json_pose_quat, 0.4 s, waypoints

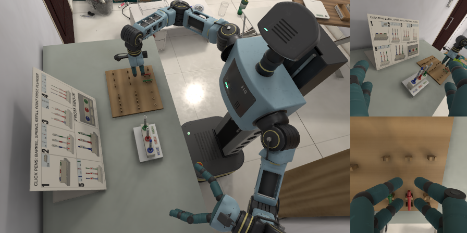R 458 -294 56, -7 0 -100, -1 -100 0, 16, tips 18 -16 131, 19 16 131, -19 16 131, -19 -16 131. L 434 320 307, 61 -73 -30, -66 -68 32, 112, tips 19 66 131, 19 -66 131, -19 -66 131, -19 66 131. Base. Camera 556 362 875, -23 -41 -88, -96 27 12
{"right": {"position": [0.458, -0.294, 0.056], "rotation": [0.002, -0.999, 0.004, 0.034], "gripper": 0.016, "thumb": [0.018, -0.016, 0.131], "index": [0.019, 0.016, 0.131], "middle": [-0.019, 0.016, 0.131], "ring": [-0.019, -0.016, 0.131]}, "left": {"position": [0.434, 0.320, 0.307], "rotation": [0.338, 0.777, -0.213, 0.486], "gripper": 0.112, "thumb": [0.019, 0.066, 0.131], "index": [0.019, -0.066, 0.131], "middle": [-0.019, -0.066, 0.131], "ring": [-0.019, 0.066, 0.131]}, "base": [0.000, 0.000, 0.000]}

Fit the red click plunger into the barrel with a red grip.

{"right": {"position": [0.459, -0.294, 0.028], "rotation": [0.001, -0.999, 0.003, 0.035], "ring": [-0.019, -0.017, 0.131]}, "left": {"position": [0.434, 0.321, 0.307]}}
